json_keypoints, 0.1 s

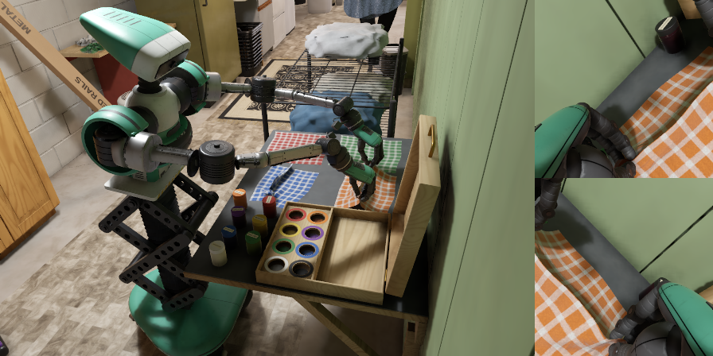R 706 49 61, 2 4 -100, 97 25 3, 0, tips 15 37 126, 22 51 126, 4 50 127, -13 47 122, -27 49 109. L 712 240 60, 2 -3 -100, -96 27 -3, 1, tips 15 -41 122, 21 -57 125, 4 -58 125, -12 -53 122, -27 -55 109. Base. Camera 777 -1036 837, -28 79 -55, 96 28 -8
{"right": {"points": [703.0, 43.7, 180.9, 695.9, 46.4, 60.7, 715.2, 51.4, 61.3], "thumb": [15.2, 36.6, 125.7], "index": [21.5, 50.7, 125.6], "middle": [3.7, 50.5, 126.7], "ring": [-12.9, 46.6, 121.9], "little": [-27.1, 49.3, 109.5]}, "left": {"points": [709.1, 244.5, 179.8, 701.7, 243.2, 59.6, 722.3, 237.5, 60.3], "thumb": [14.5, -41.2, 122.5], "index": [20.8, -57.0, 124.7], "middle": [4.5, -58.1, 124.8], "ring": [-12.4, -53.4, 121.7], "little": [-27.5, -55.1, 109.2]}, "base": [0.0, 0.0, 0.000]}

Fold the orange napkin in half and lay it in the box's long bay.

{"right": {"points": [702.6, 44.1, 183.1, 695.4, 46.9, 62.9, 714.7, 51.9, 63.5], "thumb": [16.2, 51.8, 120.9], "index": [20.3, 42.1, 122.2], "middle": [4.3, 45.3, 124.3], "ring": [-13.0, 46.5, 121.9], "little": [-27.1, 49.2, 109.5]}, "left": {"points": [709.6, 244.6, 182.3, 702.7, 243.1, 62.1, 721.9, 237.8, 62.7], "thumb": [15.4, -45.7, 121.0], "index": [20.5, -54.3, 123.7], "middle": [4.6, -56.4, 124.1], "ring": [-12.4, -53.3, 121.7], "little": [-27.4, -55.1, 109.2]}, "base": [0.1, 0.0, 0.000]}
